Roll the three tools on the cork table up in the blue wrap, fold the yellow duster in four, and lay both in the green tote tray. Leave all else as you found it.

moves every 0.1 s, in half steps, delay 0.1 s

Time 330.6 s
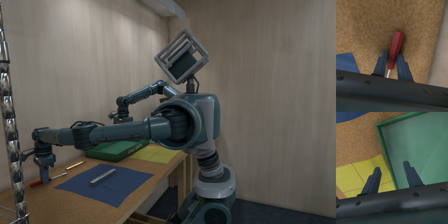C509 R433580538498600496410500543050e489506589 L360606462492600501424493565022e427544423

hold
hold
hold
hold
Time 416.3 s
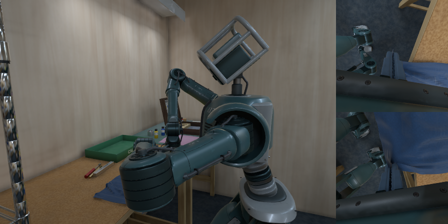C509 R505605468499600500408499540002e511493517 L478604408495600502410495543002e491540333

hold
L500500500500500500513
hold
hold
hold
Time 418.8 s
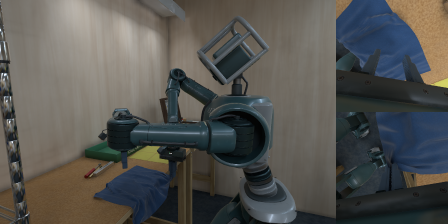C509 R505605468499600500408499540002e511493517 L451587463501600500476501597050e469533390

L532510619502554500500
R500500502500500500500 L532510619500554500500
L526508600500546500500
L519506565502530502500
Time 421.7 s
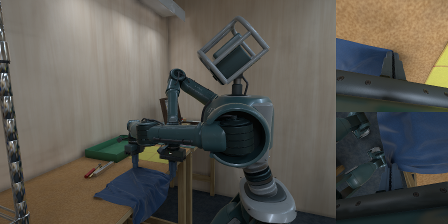C509 R505605468500600500408500540002e511494518 L455606499499600500546501589002e481544429

hold
hold
R501474504500490500500 L499470487498488500500
R502448509500480500500 L501432478500476500500
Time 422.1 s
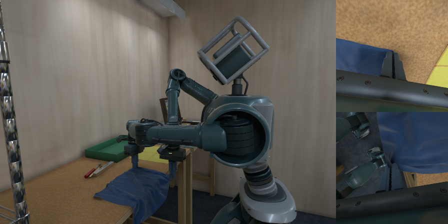C509 R505605468500600500408500540002e511494518 L455606498499600500546500589002e481544428

R504436509500478500500 L505408478500472500500
R504438509500478500500 L505408478500474498500
R502440511500478498500 L505410478500474498500
R502440509500476498500e534482534 L503412476500474500500
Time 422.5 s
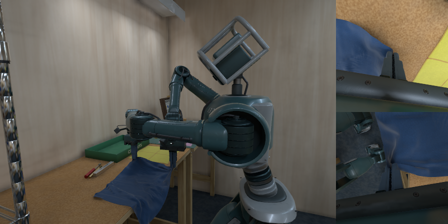C509 R505594469499600500404499527002e518489526 L456592494500600500531500595002e477535422

R502438509500476500500 L502414470500474500500
R502438509500476500500 L502418464500472500500
R499436506504472501500 L498426451503468505500
R497434505505468505500 L497430438507466508500
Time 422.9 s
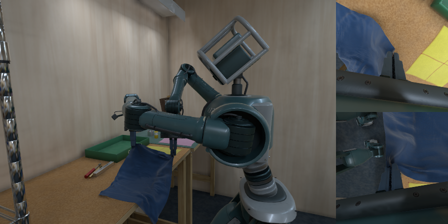C509 R506579472500600500400500508002e525486534 L456571487499600501509499600002e475525415

R497432503507466506500 L493434427510464510500
R495432505507464506500 L492436423510464510500
R495432503507462508500e527484508 L492438421509464508500
R493432503507464508500e527484506 L492438421509464508500
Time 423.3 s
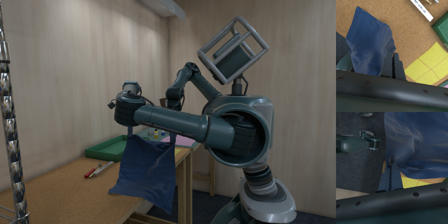C509 R505565473495600503402496482002e531484538 L455556473491599506483492598002e472517396

R494432501507464506500e522488505 L494438421508464510500
R492432500507464506500 L494438421508466510500
R490432500507462508500 L499442420508466510500
R490434498507462508500 L507446422509464508500
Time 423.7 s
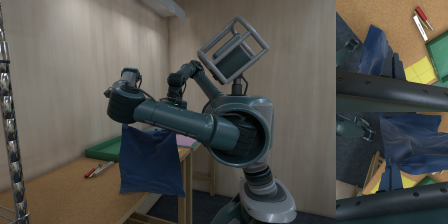C509 R503550473489599506411493456002e536481539 L454543455482598510459483590002e473511379

R489442496509466506500 L514452425509464504500
R489450496509468504500 L521458431508466500500e528480436
R487456493510468502500e499490487 L526464434508468500500e537470434
R487456493510466502500e497490485 L533466433508466500500e540472435
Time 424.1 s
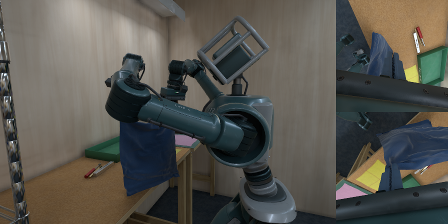C509 R501537472482598508426492433002e538480539 L456532439475596511438476574002e478507364

R486456491510466502500e495492485 L537468434511466498500e538484437
R484458490508468502500e495496485 L539470435511466498500
R484458490508468502500 L537468434511468498500
R486458491510470502500 L536470438509468498500e542492448
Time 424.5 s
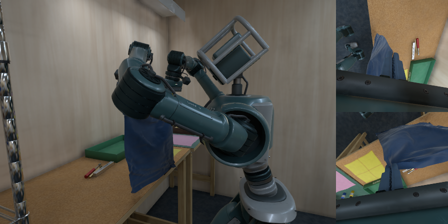C509 R498527470479597509445496417002e537478536 L464525425473596512421471554002e487503350

R490470492508478502500 L527478452506476499500e537488461
R493484494504486501500 L516488473502486498500e525490477
R496494501 L506496489500494498500
L500498498
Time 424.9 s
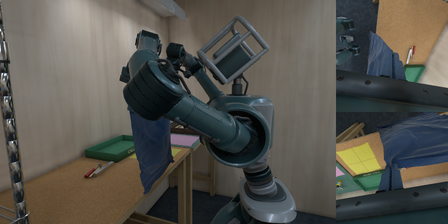C509 R495521468476597510460500408002e536477533 L470520414472595512413469538002e494502341

hold
hold
hold
hold
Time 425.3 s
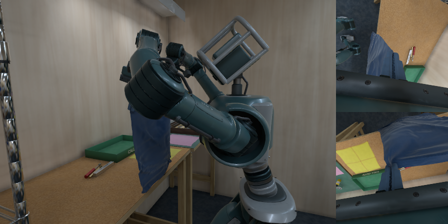C509 R495520469476597510460500408002e536477533 L470520414472595512412469537002e495502341

hold
hold
hold
hold
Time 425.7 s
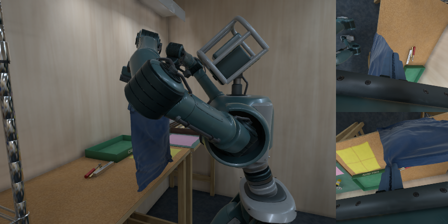C509 R495520469476597510460500408002e536477533 L470520414472595512412469537002e495502341

hold
hold
hold
hold
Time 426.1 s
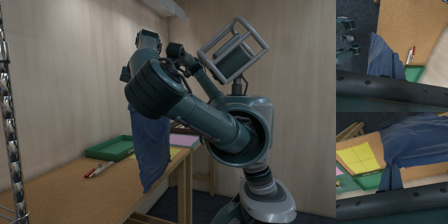C509 R495520469476597510460500408002e536477533 L470520414472595512412469537002e495502341

hold
hold
hold
hold
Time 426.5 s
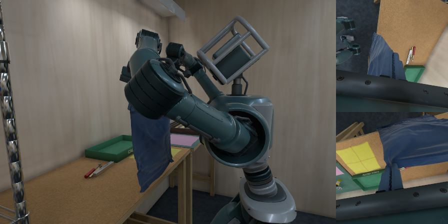C509 R495520469476597510460500408002e536477533 L470520414472595512412469537002e495502341

hold
hold
hold
hold
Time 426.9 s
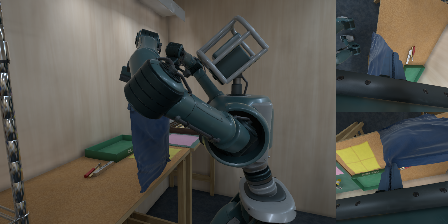C509 R495520469476597510460500408002e536477533 L470520414472595512412469537002e495502341

hold
hold
hold
hold
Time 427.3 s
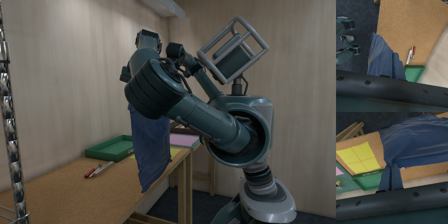C509 R495520469476597510460500408002e536477533 L470520414472595512412469537002e495502341

hold
hold
R518510492497500493500 L516512491494500489500
R532524482495500487500 L534526483490500478500e505498497
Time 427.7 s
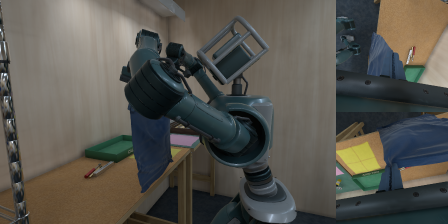C509 R495520469476597510460500408002e536477533 L470520414472595512412469537002e495502341

R530542484493500484500 L530544486490500478500e508498491
R519558490493500484500 L516560491492500482500e502508492
R507570497495498487500 L505570497493500484500e493520494
R498574502497498487500 L498574502495500487500
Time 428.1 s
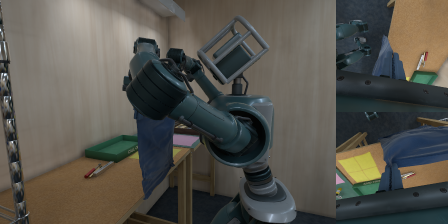C509 R501529466486599505460500408002e533480534 L476529412486599506409485539002e495502340

R487574505496500491500 L487574505496500491500
R473574511e475530511 L471572510498500498500
R452572523502500502500e478526510 L450570522503500505500
R435568529505500507500e476528507 L435568529504500509500
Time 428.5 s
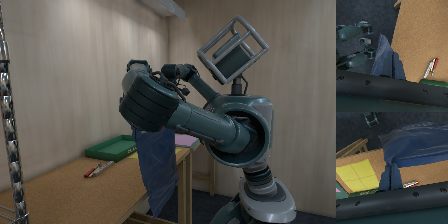C509 R498545467493600502460499408002e527487537 L473545413493600503408492539002e492508340

R425566533506500511500e476530505 L426566531506500511500
R423566535507500514500e477530503 L423566533505500513500
R423566533507500514500e475532501 L423564533505500513500
R423566533505500513500e475532501 L423564533505500513500
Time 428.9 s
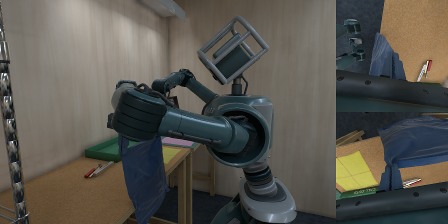C509 R483560473486599506460500408002e522493538 L458560419486599506409485539002e486513344

R423566535505500513500e476532499 L422564532505500513500e472536527
R423564537505500513500 L424566531505500513500e474536527
R421566534505500513500 L423566533505500513500
R421566534507500514500 L422564532505500513500
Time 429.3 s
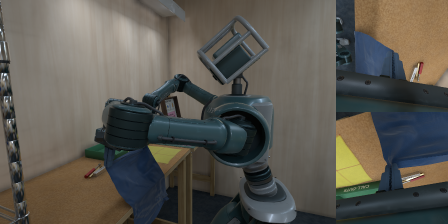C509 R467574480477597510461500408002e516500538 L442574426478597510411476538002e480520350

R423566535507500514500 L422564532507500514500
R423564535505500513500 L422564532507500516500
R423564537505500513500 L422562532505500515500
R423562535508500512500 L424560531505500513500
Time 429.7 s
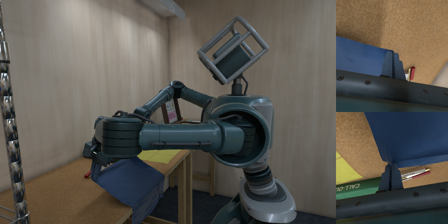C509 R451588487468594513461500408002e510510536 L425588433469594514414466537002e475528358

R432552530506500509500 L435552527504500511500
R446540525504500509500e483528484 L444542521504498509500
R452534524 L451534520
R455530521503500505500 L455528517503500505500
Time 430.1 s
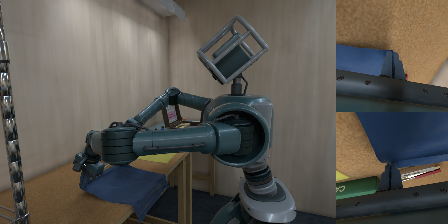C509 R437600493462591516461500408002e506518533 L412600439462591516416459536002e471535368

R470518514 L471516510501500504500
hold
R500498502 L498498500
hold
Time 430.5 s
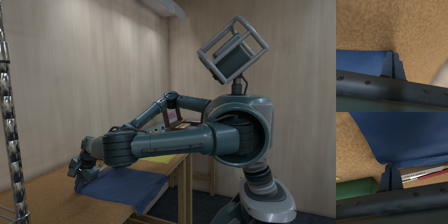C509 R431604496460590517461500408002e504522531 L406604442460590517417456536002e470538372

hold
hold
hold
hold
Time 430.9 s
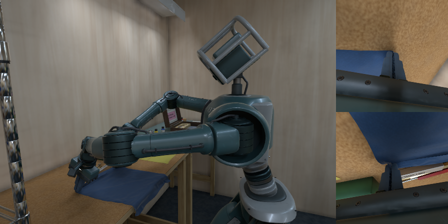C509 R431604496460590517461500408002e504522531 L406604442460590517417456535002e470538372

hold
hold
hold
R501500504500500500520 L496500501500500500524
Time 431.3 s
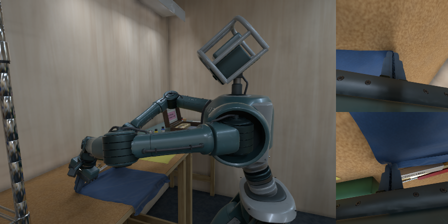C509 R431604496460590517461500408002e504522531 L406604442460590517417456535002e470538372

R503496507500500500522 L489498504500500500527
R509478508 L486486507
R519458508498504500524 L490470510500500498521
R543436511485524493500 L505450513496498491500
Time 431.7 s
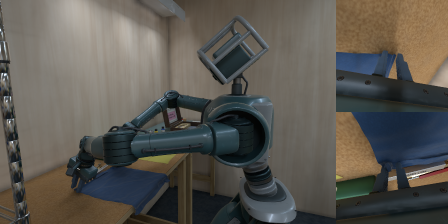C509 R431603497460590517461500408023e505521533 L404603442460590517417456535024e470538374

R565424512475546484510 L524440522494496482507
R577438512473558484500 L544448534492494478500
R580464509478564487500e534468532 L560466546492492478500
R582484507482568490500e529474525 L570484556492492480500
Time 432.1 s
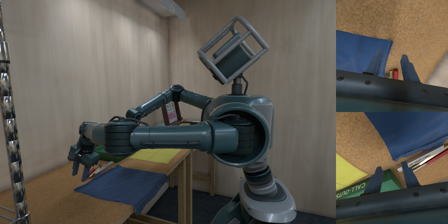C509 R444589500472595513436492423042e512513541 L408592447470594513412467534040e469533379

R583490505484568490504e531480527 L574498563494494482500
R584494508484568490500e533484529 L578504566495494485500
R582494507484568490500 L578504568495494485503
R583494505484568490500 L576504567493494484500
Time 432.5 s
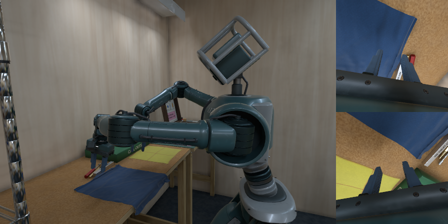C509 R461586501485598512407490465046e519508547 L424590460482598507407481531040e469531390

R581494503484568490504 L576504567494494482500
R581494503484568490500 L576504567496494483500
R577494504485566493500e548494535 L574504563495494485500
R556496504489548494500e538494524 L554502546496496489500
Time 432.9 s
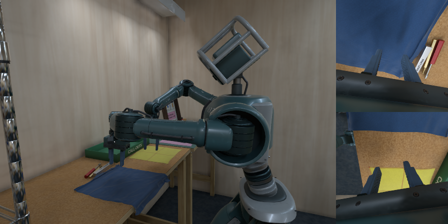C509 R479584502496600505401495516050e528507555 L441591474494600502404494527043e471531403

R533498501493528494500 L531500527497498493500e508498528
R513500499498512498500 L512502511e504496509
Le502496502
R500500500500500500500
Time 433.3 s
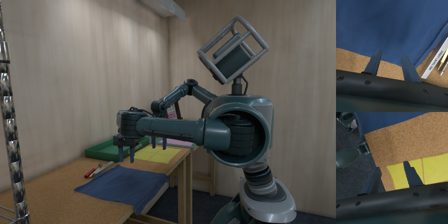C509 R488584503500600500408500540050e534506558 L449591481500600500403500525043e472531410

hold
L500498500
hold
B504499500
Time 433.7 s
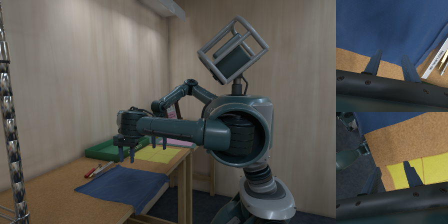C509 R488584503500600500408500540050e534506559 L449591481500600500403500525043e472531410

B515497500
B530493501
B544490502
B552488502
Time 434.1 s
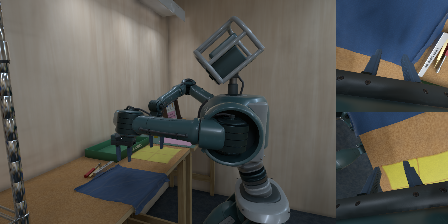C509 R482583505499600500408499540050e528506561 L444591484500600500403500525043e467531413

B553488501
B548489501
B538491501
B524495501
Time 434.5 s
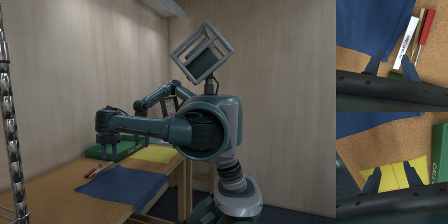C509 R461584515500600500408500539050e507506571 L422592493500600500403500525043e447531422

hold
hold
hold
hold
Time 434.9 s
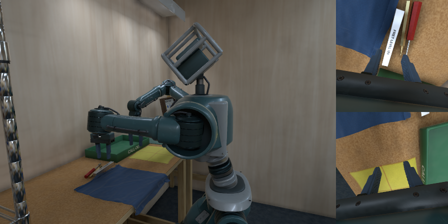C509 R455584518500600500408500539050e501506574 L417591496500600500403500524043e441531425

hold
hold
hold
L501526494500504500485
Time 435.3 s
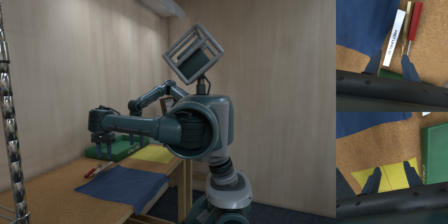C509 R456584518500600500408500539050e501506573 L417591496500600500403500525043e441531425

L502552490500508500482
L502556492500508500500
L499542496
L500534498
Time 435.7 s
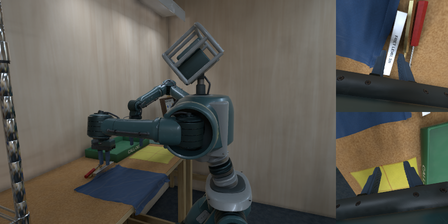C509 R456584518500600500408500539050e501506574 L417601494500600500404500529025e441535424

L500530498
L500518500
hold
L500500500
